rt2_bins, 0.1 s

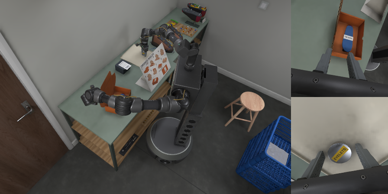R 496 -644 17, 0 0 -100, 62 -78 0, 72. L 653 236 250, -10 -64 -76, -99 4 10, 36. Base. Camera 195 1020 1443, 8 -59 -80, -97 -22 6

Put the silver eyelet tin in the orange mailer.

0 128 128 128 128 128 128 102 128 128 128 128 128 128 171 128 128 128
